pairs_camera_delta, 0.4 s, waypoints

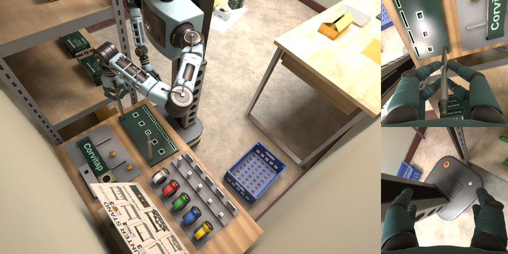R -271 -305 1678, 23 88 42, -92 5 40, 112, tips 19 -66 131, 19 66 131, -19 66 131, -19 -66 131. L -318 -142 1039, -9 52 85, -92 29 -28, 8, tips 20 12 130, 19 -13 130, -19 -6 128, -19 5 128. Base. Camera 1880, 9 -52 -85

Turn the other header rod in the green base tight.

R: position x=+0 y=+0 z=+1 rotation rx=+0.0 ry=-0.1 rz=+0.0 thumb thumb_x=+0 thumb_y=+0 thumb_z=+0 index index_x=+0 index_y=+0 index_z=+0 middle middle_x=+0 middle_y=+0 middle_z=+0 ring ring_x=+0 ring_y=+0 ring_z=+0 | L: position x=-1 y=-2 z=+1 rotation rx=+0.0 ry=+0.1 rz=+0.2 grip=+23 thumb thumb_x=-1 thumb_y=+13 thumb_z=+0 index index_x=+0 index_y=-12 index_z=+0 middle middle_x=+0 middle_y=-14 middle_z=+2 ring ring_x=+0 ring_y=+15 ring_z=+2 | base forward=+0 left=+0 turn_left=+0.0
